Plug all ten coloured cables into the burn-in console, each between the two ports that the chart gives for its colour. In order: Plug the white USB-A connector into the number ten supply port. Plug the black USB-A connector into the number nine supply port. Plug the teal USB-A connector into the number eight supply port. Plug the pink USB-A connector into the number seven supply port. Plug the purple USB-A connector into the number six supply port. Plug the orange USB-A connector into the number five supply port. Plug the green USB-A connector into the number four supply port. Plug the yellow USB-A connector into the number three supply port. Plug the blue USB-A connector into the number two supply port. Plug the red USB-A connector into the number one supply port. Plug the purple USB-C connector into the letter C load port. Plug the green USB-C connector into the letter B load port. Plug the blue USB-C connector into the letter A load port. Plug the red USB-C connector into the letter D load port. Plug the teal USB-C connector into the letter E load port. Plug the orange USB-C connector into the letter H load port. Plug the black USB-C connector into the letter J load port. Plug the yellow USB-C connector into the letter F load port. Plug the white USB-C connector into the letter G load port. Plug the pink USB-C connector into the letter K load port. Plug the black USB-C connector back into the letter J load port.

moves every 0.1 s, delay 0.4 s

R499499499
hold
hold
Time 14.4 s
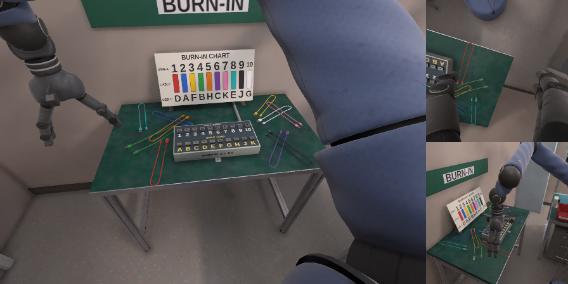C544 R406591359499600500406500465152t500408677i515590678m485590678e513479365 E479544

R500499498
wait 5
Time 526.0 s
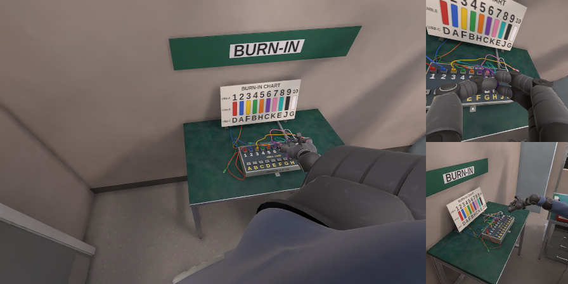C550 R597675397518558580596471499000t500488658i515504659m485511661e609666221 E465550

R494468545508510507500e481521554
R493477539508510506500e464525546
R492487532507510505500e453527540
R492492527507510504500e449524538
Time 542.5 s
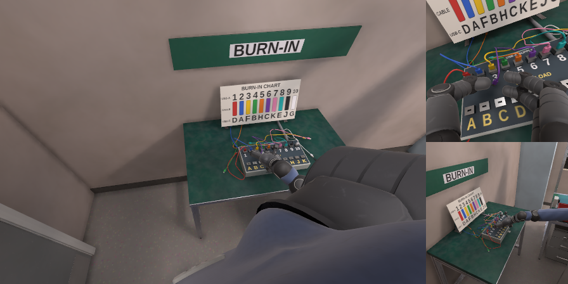C550 R567714408488563577596528492022t500477659i515522660m485521660e636654243 E465550

hold
hold
R499500500
R498500500
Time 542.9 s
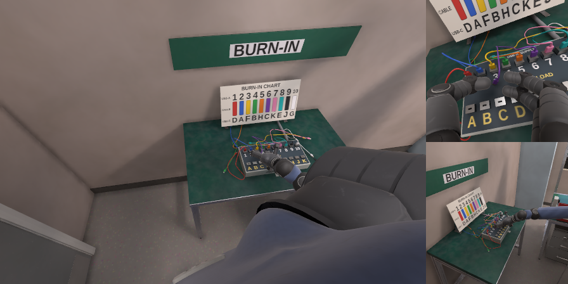C550 R568714408487563576596528493022t500477659i515522660m485521660e637653244 E465550

hold
R499499500
hold
hold
R499501501501501501500
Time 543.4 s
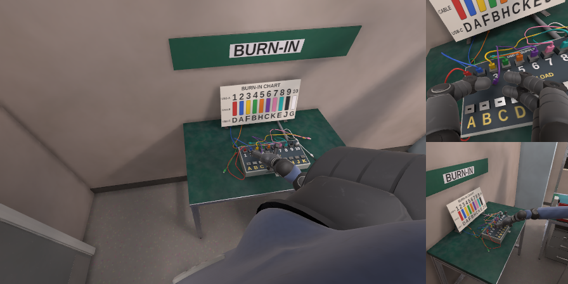C550 R567714408487564576596528493022t500477659i515522660m485521660e637653244 E465550

R498503502503502501500
R498504503504503501500
R498505503504503501500e489509496
R498505502503502501500e493506498
Re496503499
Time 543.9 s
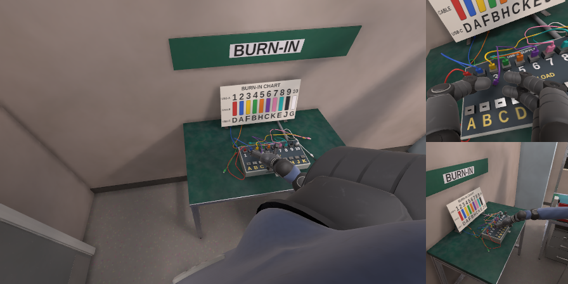C550 R567715409487562577595529493022t500477659i515522660m485521660e635655243 E465550

Rm500502501
R498505501m500502502
R498505501m500503502
R498506502m500503503
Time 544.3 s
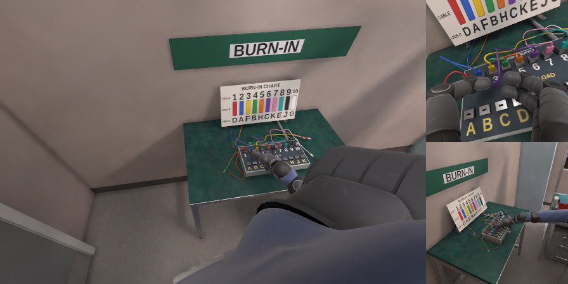C550 R567715410490560580595529491021t500477659i515522660m485520659e633657243 E465550

R497507504m500504503
R499499500500500500500
hold
R499500501m500503502
Rm500501500
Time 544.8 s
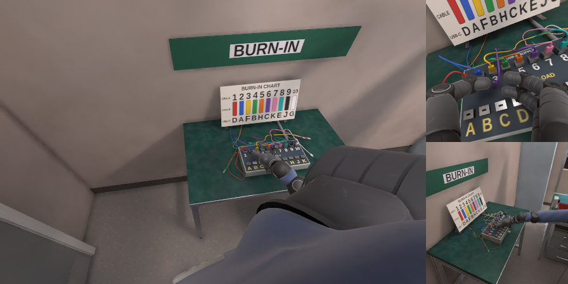C550 R567715410490560579595529490021t500477659i515522660m485520659e632657244 E465550

hold
hold
R499500500502496499500m500499499
R499500500503492498500t500503499i500498500m500497499
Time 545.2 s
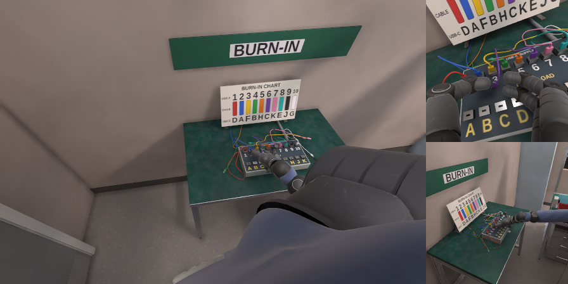C550 R567715410491561579596528490023t500477659i515522660m485522661e632657243 E465550

R500499501503491497500t500506497i500496498m500494497
R500498501502491497500t500509496i500493497m500492497
R498500501502494498500
R497502501t500497503i500502502m500502502
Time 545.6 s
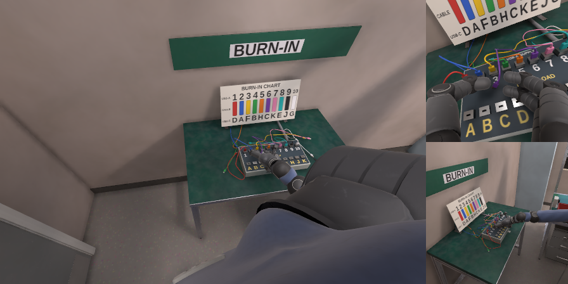C550 R567715410488560579596527494022t500477659i515522660m485522660e635655243 E465550

R497503501e502500505
R497502501t500494503e502499506
R498501501e500500504
hold
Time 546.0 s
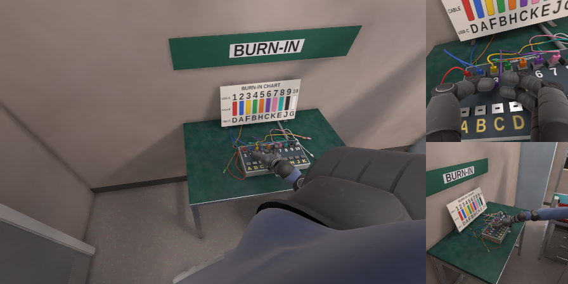C550 R567715410482558580597523505007t500485655i515515657m485515658e638653245 E465550

hold
R499499499
hold
hold
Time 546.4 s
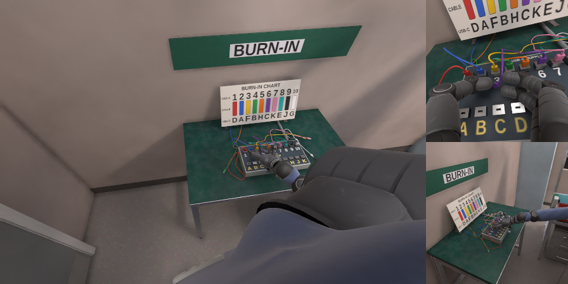C550 R566717411482558580597523505018t500479659i515520660m485519660e638653246 E465550

R499500500
R499500501
R499501501
hold
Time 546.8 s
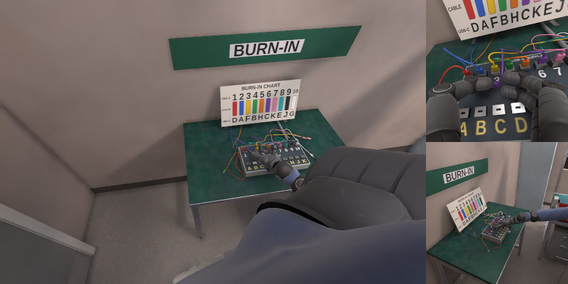C550 R566717411482558580597523505018t500479658i515520660m485519660e638653246 E465550

R499500500
R499501500
R499501500m500501500
R499499499
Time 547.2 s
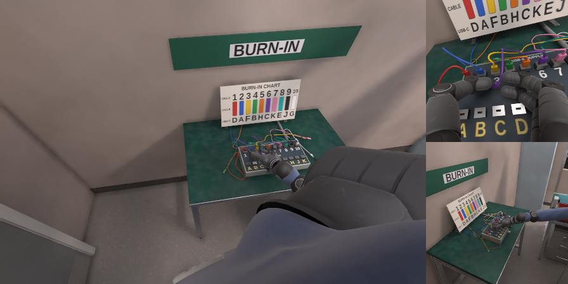C550 R566717412482558580597523505018t500479658i515520660m485519660e638653246 E465550

hold
hold
hold
hold
hold
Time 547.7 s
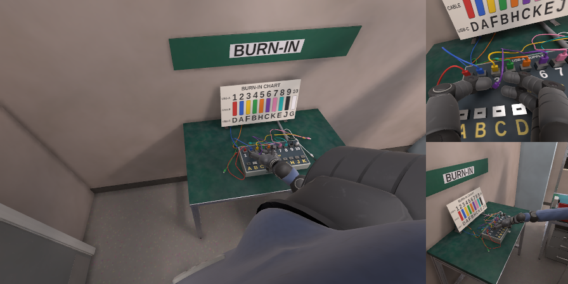C550 R566717412482558580597523505019t500479659i515520660m485520660e638653246 E465550

Rt500504500i500496500m500496500
Rt500505500i500495500m500495500
Rt500505500i500495500m500495500
Rt500504500i500495500m500495500
Rt500503500i500495500m500495500
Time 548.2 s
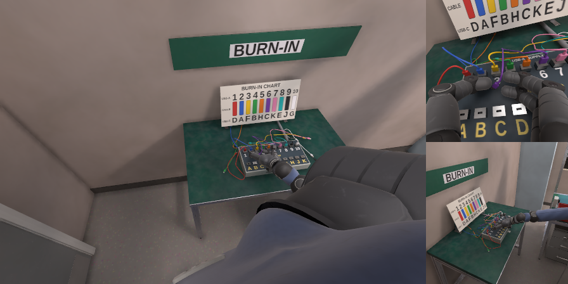C550 R566717412482558580597523505018t500479659i515520660m485520660e638653246 E465550

Rt500503500i500495500m500495500
Rt500504500i500495500m500495500
Rt500499500i500495500m500499500
Ri500494499m500500499
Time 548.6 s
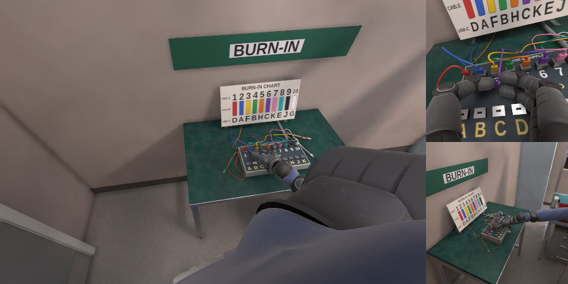C550 R566717412482558580597523505007t500485659i515514660m485514660e637653246 E465550

Ri500494499
Rt500502499i500499499m500498499
Rt500504499i500500499m500497499
Rt500505498i500499499m500496499
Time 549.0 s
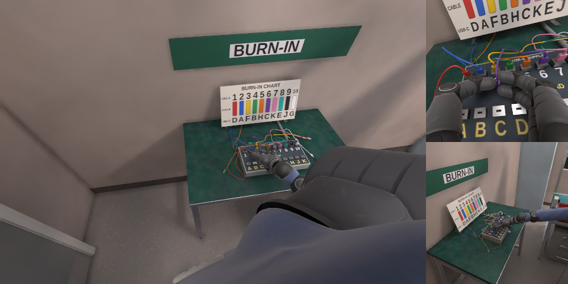C550 R566717412482558580597523505003t500485659i515509661m485512661e638653246 E465550

Ri500498499m500495498
R499499500
hold
Ri500498499
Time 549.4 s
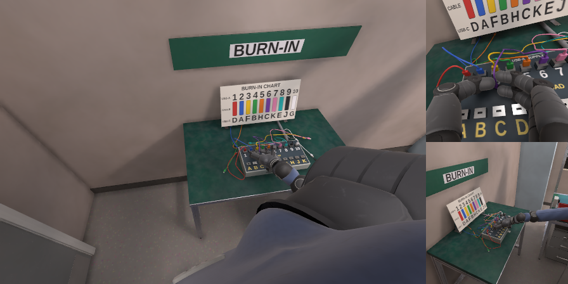C550 R566717412482558580597523505001t500486659i515506660m485512661e637653246 E465550

Ri500499499m500496498
Rt500503498
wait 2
R499497499
R499494499
R500491497
R500488494
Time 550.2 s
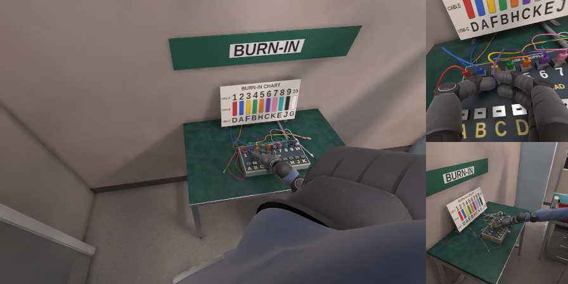C550 R566717412482558580597523505000t500486659i515506660m485512661e637653246 E465550

R501487489
R501489486
R501493490
R500497496
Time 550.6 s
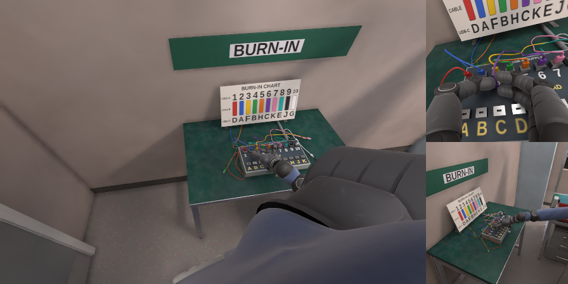C550 R566714411482558580597523505000t500486659i515506660m485512661e638652245 E465550

hold
hold
R499499499501497499500
R500498497503493497500
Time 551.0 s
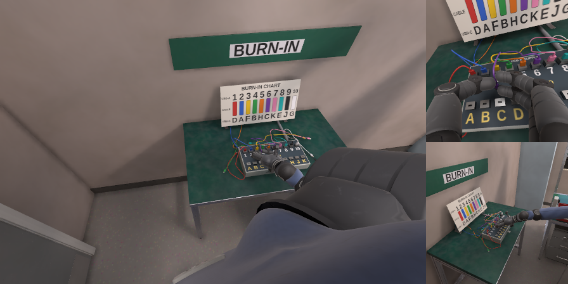C550 R567711407482558580597523505000t500486659i515506660m485512661e639650242 E465550

R501499493506487493500e521480504
R501500490509481490500
R501501489511475488500m500495498
R501502489511473487500t500504498i500498499
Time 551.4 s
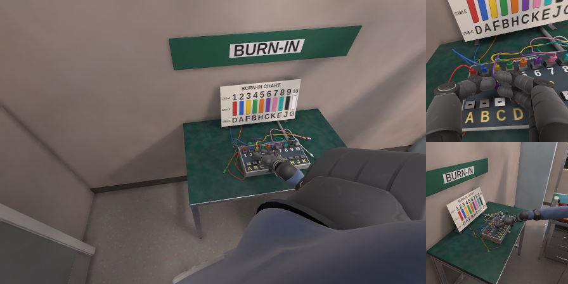C550 R567711406479557580597521510000t500486659i515506660m485512661e641649241 E465550

R501503491510476488500
R501503493509480490500t500505497m500494497e522473518
R500502494506486493500t500506497i500497499e516480516
R499501496503492496500i500497498m500493496e509489511
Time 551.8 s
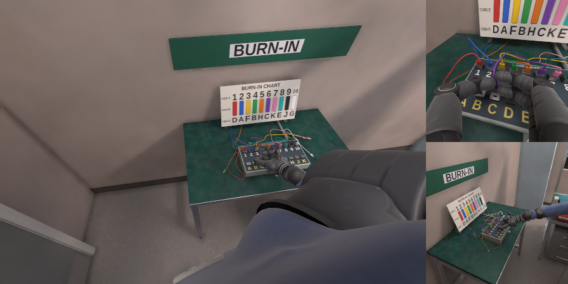C550 R567712402462550578590501543000t500486659i515506660m485512661e653636245 E465550

R499500498501496499500m500494497e504496506
Rt500504498i500499500m500495498
R499499500
hold
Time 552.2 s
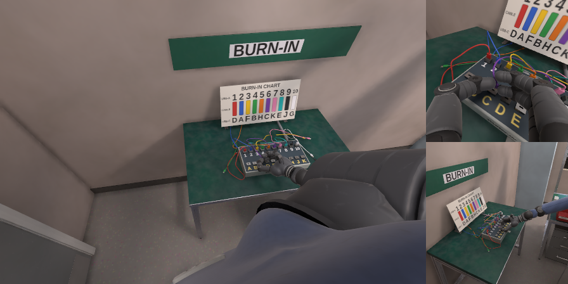C550 R567713400451548573578487561000t500486659i515505659m485512661e660627250 E465550

hold
Ri500499499
R499499500499501501500
R500499500498501504500
R500500500496502506500
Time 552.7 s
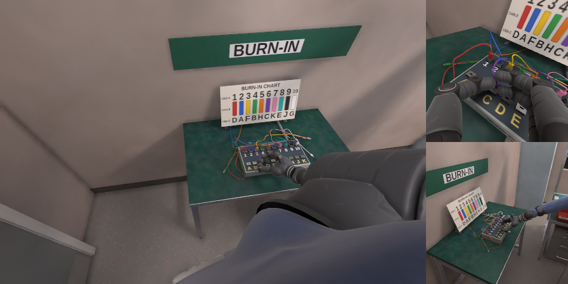C550 R567713400450548572577487562000t500486659i515505660m485512661e660627250 E465550

R500500500495502507500
R499499500495502508500
R500499500496502507500
R500500500496502507500e500500503
R500500500495502507500
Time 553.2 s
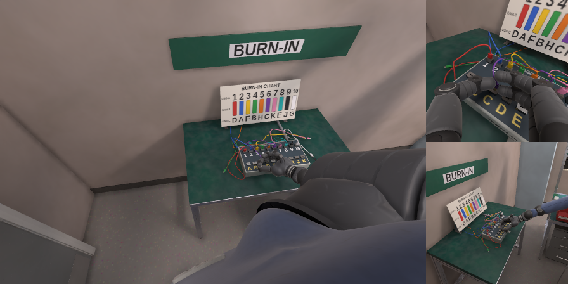C550 R567714400449548571579494561000t500486659i515505660m485512661e660628250 E465550

R499500500496501506500
hold
R499501500
hold
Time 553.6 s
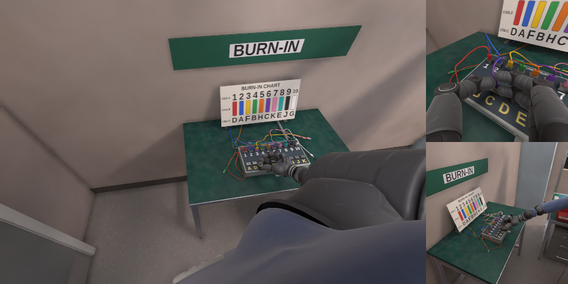C550 R567714400446546570581507558000t500486659i515505660m485512661e660628250 E465550

R498500500
hold
R498500500
hold
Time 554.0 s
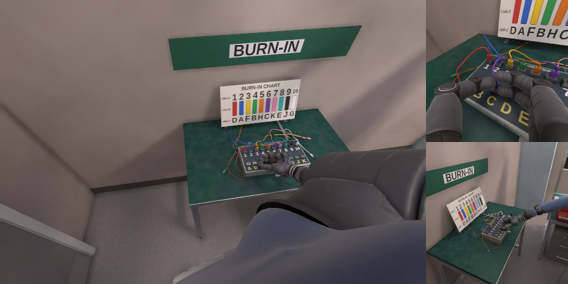C550 R567714400444546569581512557000t500486659i515505660m485512661e659629251 E465550

R499500500
R499500500
hold
hold
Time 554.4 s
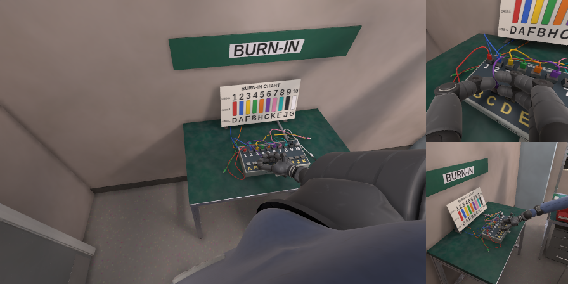C550 R567715400444546569581512557000t500486659i515505660m485512661e659629251 E465550

R499499500
hold
hold
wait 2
R499499500
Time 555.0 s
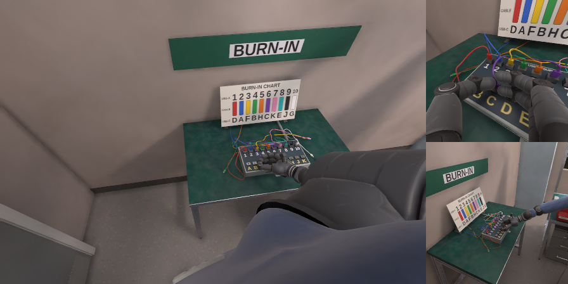C550 R567715400444546569581512557000t500486659i515505660m485512661e659629251 E465550

R498500500
hold
R499500500
R499499500
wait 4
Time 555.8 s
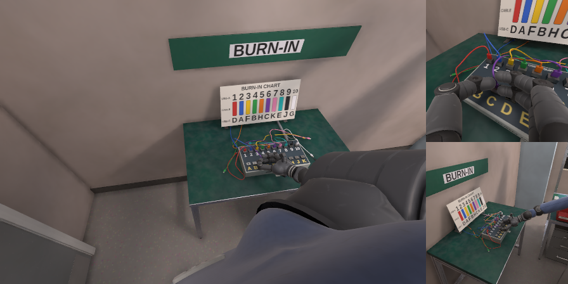C550 R567715400444546569581512557000t500486659i515505660m485512661e659629251 E465550

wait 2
R500499499501501500500
R501499499502500500500
R500500499503499500500
R500500500
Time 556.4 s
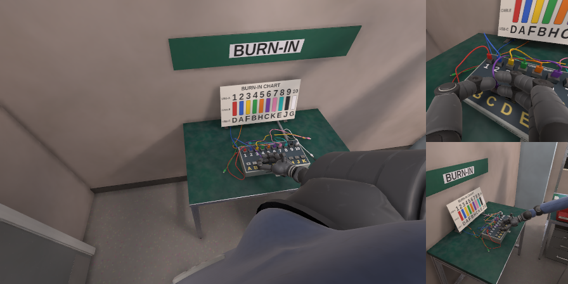C550 R566715400444546569581512557000t500486659i515505660m485512661e659629251 E465550

R500500500501501499500
R499500500501502498500
R498500499502501497500
R498500499503499496500
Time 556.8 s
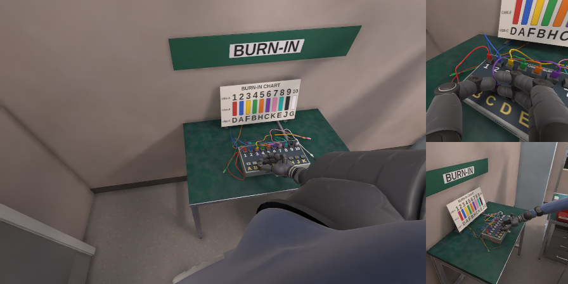C550 R567716400444544570581510558000t500486659i515505660m485512661e658630250 E465550

R498500499503499495500
R498500499503500496500
hold
hold
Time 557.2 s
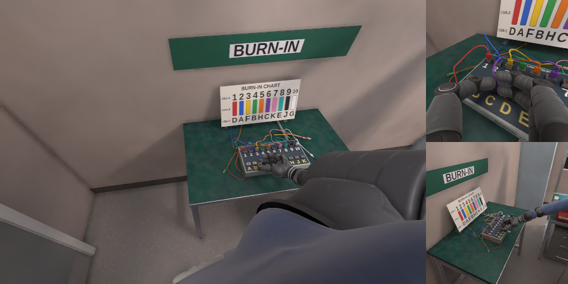C550 R567716400446544572582505558000t500486659i515505660m485511661e658631249 E465550

hold
R499500499500499500500
hold
R499501499
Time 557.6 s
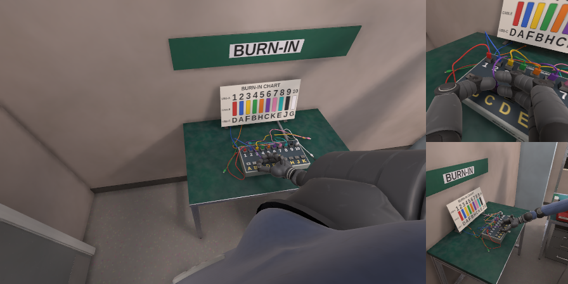C550 R567716400448544573582501558000t500486659i515505660m485511661e657632248 E465550

R499501499500502500500
Rt500505497i500498499m500494497
R499501499500500500500
Rt500506497i500497499
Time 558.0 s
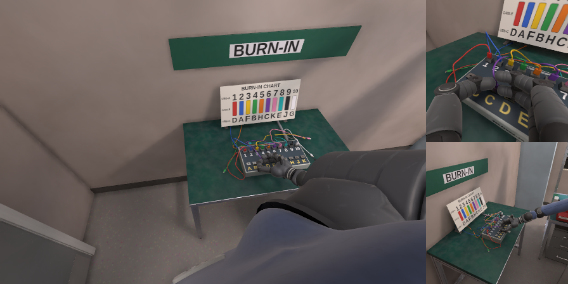C550 R567716400447544573581501558000t500486659i515505660m485511661e657631248 E465550

Rt500507496i500497498m500493496
R499500500
hold
Ri500497498m500492496
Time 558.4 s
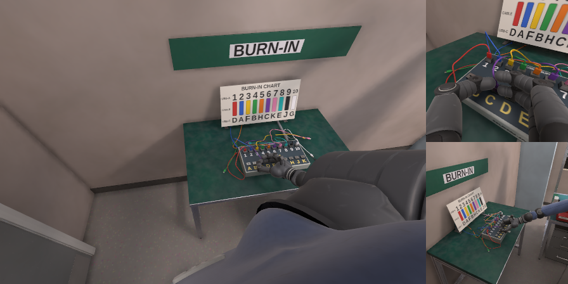C550 R567716400448544573582501558000t500486659i515505659m485512661e657632248 E465550

Rt500511494i500494497m500489495
Rt500512493i500493496m500488494
hold
R499501500
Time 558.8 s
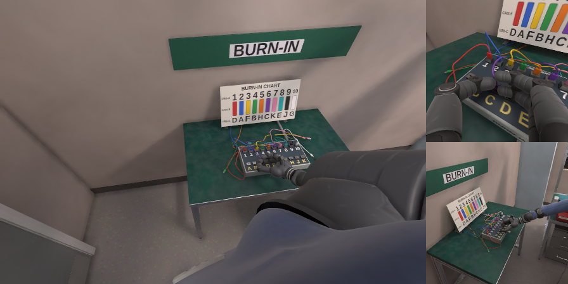C550 R566716400448544573582501558000t500486659i515504659m485512661e657632248 E465550

hold
R499502499
hold
hold
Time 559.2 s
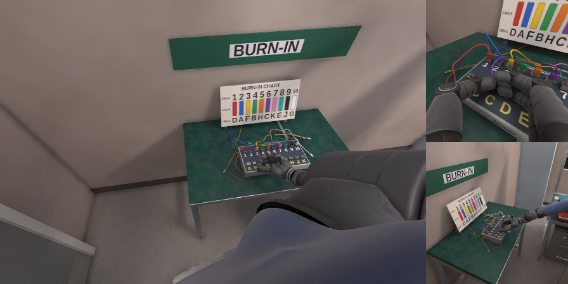C550 R566716400448544573582501558000t500487659i515503659m485512662e657632248 E465550

R500503500
hold
R499503499
R499503499
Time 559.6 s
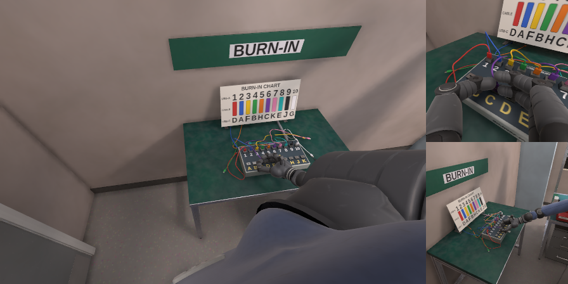C550 R567716400448544573582501558000t500487659i515503659m485512662e657632248 E465550

hold
hold
Rt500514491i500492495m500485492
R499504499t500515490i500491494m500485491
